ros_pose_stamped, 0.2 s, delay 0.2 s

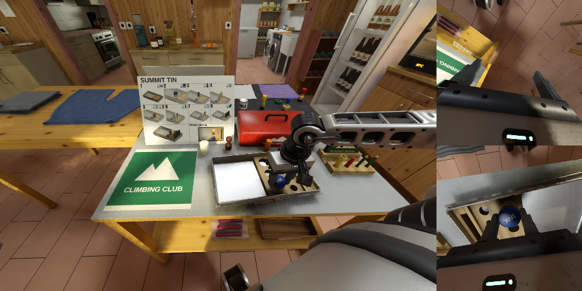R 277 -323 65, 1 0 -100, 29 96 0, 44. L 320 340 188, 0 0 -100, 0 100 0, 110. Base. Head -24 43. Camera 116 -34 470, 67 -30 -68, -41 -91 0
right_pose: {position: {x: 0.2771, y: -0.3230, z: 0.0648}, orientation: {x: 0.145, y: 0.989, z: 0.002, w: 0.003}}
right_gripper: {position: 0.0439}
left_pose: {position: {x: 0.3201, y: 0.3397, z: 0.1879}, orientation: {x: 0.001, y: -1.000, z: 0.000, w: 0.000}}
left_gripper: {position: 0.1100}
base: {forward: 0.0000, left: 0.0000, turn_left: 0.000}
head: {pan: -0.424, tilt: 0.750}

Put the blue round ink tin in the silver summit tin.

right_pose: {position: {x: 0.2773, y: -0.3235, z: 0.0434}, orientation: {x: 0.145, y: 0.989, z: 0.001, w: 0.003}}
right_gripper: {position: 0.0339}
